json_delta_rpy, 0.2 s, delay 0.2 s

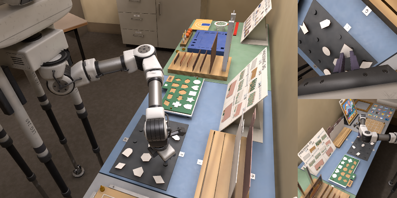R 698 -65 67, -3 30 -95, 82 -53 -19, 17. Base. Camera 896 -564 786, -33 70 -63, 93 37 -8

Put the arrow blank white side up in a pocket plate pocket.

{"arm": {"position": {"x": -4.5, "y": 48.1, "z": 0.3}, "rotation": {"roll": -2.7, "pitch": 3.3, "yaw": -16.2}, "grip": 0.00}}
